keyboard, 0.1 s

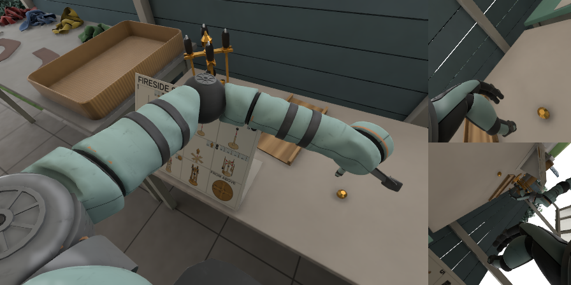R 571 369 10, 73 2 69, -69 5 73, 16, tips 13 25 105, 20 54 105, 6 53 105. L 289 480 276, 0 100 0, -60 0 -80, 46, tips 13 -10 105, 20 -69 105, 5 -69 105. Base. Head 32 44. Camera 597, -8 79 61, 100 10 0

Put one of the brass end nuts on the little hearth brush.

R> x1 L> d7 f11 s9 x1
